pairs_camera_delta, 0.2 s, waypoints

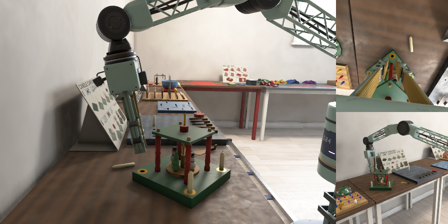R -85 93 739, 18 96 23, -6 -23 97, 28. Camera 381, 3 -97 -22

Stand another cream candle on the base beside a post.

position x=+1 y=-27 z=+6 rotation rx=+0.0 ry=+0.0 rz=-0.1
